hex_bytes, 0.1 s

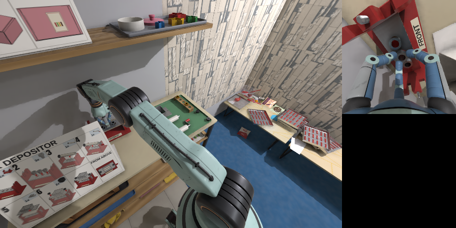R -400 605 500, -2 100 -1, -40 -2 -92, 20, tips 0 -13 146, 22 14 146, -13 8 146. Base. Camera 1543, 0 73 69, 100 0 0

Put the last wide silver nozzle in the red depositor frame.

80180081E800800800F6E800800800800800800800800800800800800
